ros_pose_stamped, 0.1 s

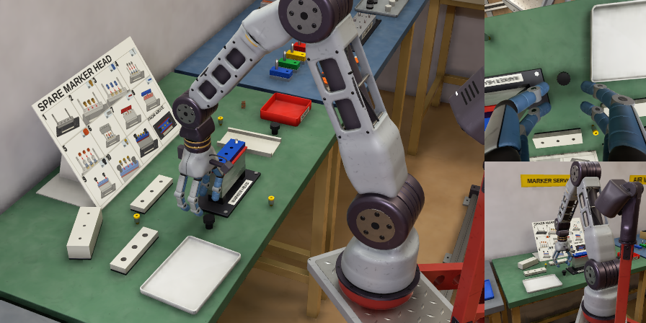R 560 -340 73, -1 1 -100, 83 56 0, 48, tips 19 -32 146, 18 32 146, -18 33 146, -18 -32 146. Base. Camera 1003 909 1078, -33 -76 -56, -91 41 0
pose: {position: {x: 0.5595, y: -0.3404, z: 0.0731}, orientation: {x: -0.472, y: -0.882, z: -0.003, w: 0.005}}
gripper: {position: 0.0480}
thumb: {thumb_x: 0.0185, thumb_y: -0.0320, thumb_z: 0.1462}
index: {index_x: 0.0184, index_y: 0.0321, index_z: 0.1464}
middle: {middle_x: -0.0184, middle_y: 0.0326, middle_z: 0.1462}
ring: {ring_x: -0.0184, ring_y: -0.0320, ring_z: 0.1463}
base: {forward: 0.0000, left: 0.0000, turn_left: 0.000}

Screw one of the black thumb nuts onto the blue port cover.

pose: {position: {x: 0.5597, y: -0.3403, z: 0.0605}, orientation: {x: -0.473, y: -0.881, z: -0.003, w: 0.003}}
gripper: {position: 0.0484}
thumb: {thumb_x: 0.0185, thumb_y: -0.0321, thumb_z: 0.1462}
index: {index_x: 0.0184, index_y: 0.0318, index_z: 0.1464}
middle: {middle_x: -0.0184, middle_y: 0.0328, middle_z: 0.1462}
ring: {ring_x: -0.0184, ring_y: -0.0322, ring_z: 0.1463}
